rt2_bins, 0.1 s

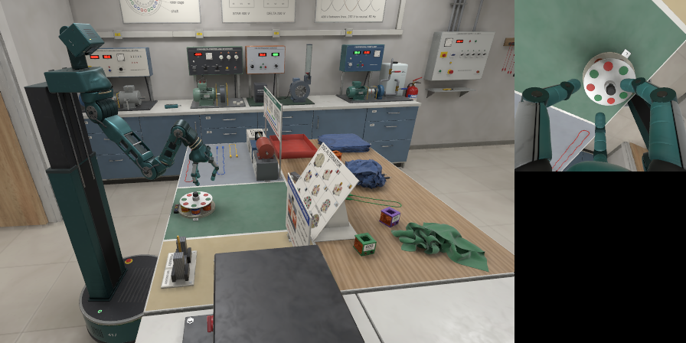R 532 -125 165, 0 0 -100, -99 -15 0, 70, tips 0 -43 152, 38 22 152, -37 22 152. Base. Camera 791 -1304 752, -1 91 -42, 100 1 -1

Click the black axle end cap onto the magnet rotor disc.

0 129 128 129 128 128 128 134 128 128 128 128 128 128 128 128 128 128 128 128
